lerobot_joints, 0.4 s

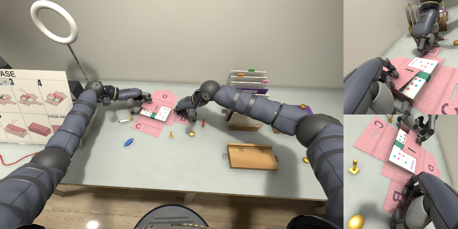R joints 57 32 -77 86 64 -56 -2, 544 -80 801, -9 -13 -99, 57 81 -16, 19, tips 17 23 105, 17 71 107, 6 44 74, -10 40 66, -21 39 59. L joints 38 19 -24 58 86 -72 -54, 598 116 820, -15 -44 -88, -52 80 -31, 36, tips 15 -11 112, 15 -82 113, 6 -44 74, -10 -40 66, -21 -39 59. Torso joints 707. Base. Camera 122 -2 1409, 59 -2 -81, -3 -100 0
{"right_j1.pos": 57.3, "right_j2.pos": 31.6, "right_j3.pos": -76.9, "right_j4.pos": 86.4, "right_j5.pos": 63.7, "right_j6.pos": -55.8, "right_j7.pos": -2.0, "right_grip.pos": 20, "right_thumb_x.pos": 17.1, "right_thumb_y.pos": 23.2, "right_thumb_z.pos": 105.0, "right_index_x.pos": 16.8, "right_index_y.pos": 71.2, "right_index_z.pos": 107.3, "right_middle_x.pos": 6.1, "right_middle_y.pos": 43.6, "right_middle_z.pos": 74.3, "right_ring_x.pos": -9.7, "right_ring_y.pos": 40.3, "right_ring_z.pos": 66.1, "right_little_x.pos": -21.1, "right_little_y.pos": 39.3, "right_little_z.pos": 59.5, "left_j1.pos": 38.4, "left_j2.pos": 19.4, "left_j3.pos": -23.9, "left_j4.pos": 57.7, "left_j5.pos": 86.3, "left_j6.pos": -72.0, "left_j7.pos": -54.5, "left_grip.pos": 38, "left_thumb_x.pos": 14.9, "left_thumb_y.pos": -11.4, "left_thumb_z.pos": 112.2, "left_index_x.pos": 15.0, "left_index_y.pos": -82.2, "left_index_z.pos": 113.2, "left_middle_x.pos": 6.0, "left_middle_y.pos": -43.6, "left_middle_z.pos": 74.1, "left_ring_x.pos": -9.8, "left_ring_y.pos": -40.1, "left_ring_z.pos": 66.0, "left_little_x.pos": -21.4, "left_little_y.pos": -38.9, "left_little_z.pos": 59.4, "t1.pos": 707.1, "forward.pos": 0.0, "left.pos": 0.0, "turn_left.pos": 0.0}

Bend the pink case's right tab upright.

{"right_j1.pos": 55.2, "right_j2.pos": 32.6, "right_j3.pos": -75.8, "right_j4.pos": 87.2, "right_j5.pos": 62.6, "right_j6.pos": -50.6, "right_j7.pos": -2.8, "right_grip.pos": 21, "right_thumb_x.pos": 17.0, "right_thumb_y.pos": 22.5, "right_thumb_z.pos": 106.7, "right_index_x.pos": 16.4, "right_index_y.pos": 72.3, "right_index_z.pos": 108.0, "right_middle_x.pos": 6.1, "right_middle_y.pos": 43.6, "right_middle_z.pos": 74.4, "right_ring_x.pos": -9.7, "right_ring_y.pos": 40.3, "right_ring_z.pos": 66.1, "right_little_x.pos": -20.6, "right_little_y.pos": 39.4, "right_little_z.pos": 59.6, "left_j1.pos": 38.4, "left_j2.pos": 19.2, "left_j3.pos": -24.2, "left_j4.pos": 56.8, "left_j5.pos": 85.9, "left_j6.pos": -71.8, "left_j7.pos": -54.5, "left_grip.pos": 36, "left_thumb_x.pos": 14.9, "left_thumb_y.pos": -11.6, "left_thumb_z.pos": 112.2, "left_index_x.pos": 14.4, "left_index_y.pos": -79.0, "left_index_z.pos": 114.0, "left_middle_x.pos": 5.7, "left_middle_y.pos": -43.8, "left_middle_z.pos": 73.8, "left_ring_x.pos": -9.8, "left_ring_y.pos": -40.1, "left_ring_z.pos": 65.7, "left_little_x.pos": -21.5, "left_little_y.pos": -39.0, "left_little_z.pos": 59.5, "t1.pos": 706.7, "forward.pos": 0.0, "left.pos": 0.0, "turn_left.pos": 0.0}
